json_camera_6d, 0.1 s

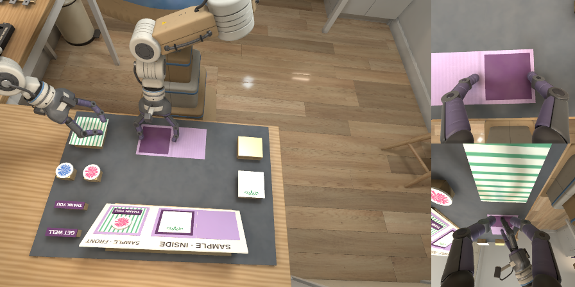R -340 -54 678, 45 38 81, 4 -91 40, 25, tips 0 -21 146, 0 20 146. L -187 -21 743, -10 76 64, -100 -7 -7, 89, tips 0 53 146, 0 -53 147. Base. Camera 718, 10 -40 -91
{"right": {"position": [-0.340, -0.054, 0.678], "rotation": [-0.894, 0.145, 0.424, 0.042, -0.914, 0.403], "gripper": 0.025, "thumb": [0.000, -0.021, 0.146], "index": [0.000, 0.020, 0.146]}, "left": {"position": [-0.187, -0.021, 0.743], "rotation": [0.006, 0.643, -0.766, -0.995, -0.070, -0.067], "gripper": 0.089, "thumb": [0.000, 0.053, 0.146], "index": [0.000, -0.053, 0.147]}, "base": [0.000, 0.000, 0.000]}

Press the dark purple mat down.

{"right": {"position": [-0.340, -0.054, 0.678], "rotation": [-0.894, 0.145, 0.423, 0.042, -0.914, 0.403], "gripper": 0.025, "thumb": [0.000, -0.021, 0.146], "index": [0.000, 0.021, 0.147]}, "left": {"position": [-0.167, -0.021, 0.741], "rotation": [-0.007, 0.646, -0.763, -0.997, -0.059, -0.042], "gripper": 0.089, "thumb": [0.000, 0.054, 0.146], "index": [0.000, -0.053, 0.147]}, "base": [0.000, 0.000, 0.000]}
